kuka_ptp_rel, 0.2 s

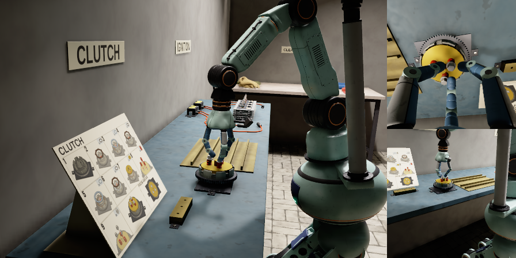R joints -32 9 117 -7 46 -12, 329 209 107, 0 0 -100, 67 74 -1, 27, tips 0 -22 147, 18 11 146, -18 11 147. Torso joints 249. Base. Camera 260 1390 476, 13 -96 -24, -99 -14 3

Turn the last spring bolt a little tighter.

PTP_REL {A1 0.06, A2 0.29, A3 0.30, A4 0.01, A5 -0.57, A6 5.57}
GRIP(26.6)
